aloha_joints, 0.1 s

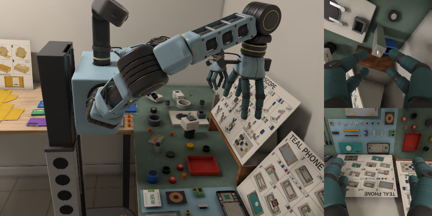R joints 160 44 -140 73 -50 110 106, 442 -358 1227, 0 0 -100, 0 100 0, 112, tips 19 -66 131, 19 66 131, -19 66 131, -19 -66 131. L joints 100 33 -94 44 -76 91 35, 632 290 1004, 7 -18 -98, 92 40 -1, 34, tips 19 25 131, 19 -25 131, -19 -25 131, -19 24 131. Torso joints 649. Base. Camera 116 -973 1530, 16 88 -46, 99 -14 7
[1.753, 0.569, -1.641, 0.761, -1.321, 1.593, 0.614, 0.30, 0.019, 0.025, 0.131, 0.019, -0.025, 0.131, -0.019, -0.025, 0.131, -0.019, 0.024, 0.131, 2.786, 0.762, -2.438, 1.281, -0.869, 1.918, 1.842, 1.00, 0.019, -0.066, 0.131, 0.019, 0.066, 0.131, -0.019, 0.066, 0.131, -0.019, -0.066, 0.131, 0.649, 0.000, 0.000, 0.000]

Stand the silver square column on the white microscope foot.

[1.746, 0.601, -1.645, 0.821, -1.328, 1.555, 0.688, 0.30, 0.019, 0.025, 0.131, 0.019, -0.026, 0.132, -0.019, -0.025, 0.131, -0.019, 0.025, 0.131, 2.786, 0.761, -2.437, 1.281, -0.869, 1.918, 1.842, 1.00, 0.019, -0.066, 0.131, 0.019, 0.066, 0.131, -0.019, 0.066, 0.131, -0.019, -0.066, 0.131, 0.649, 0.000, 0.000, 0.000]
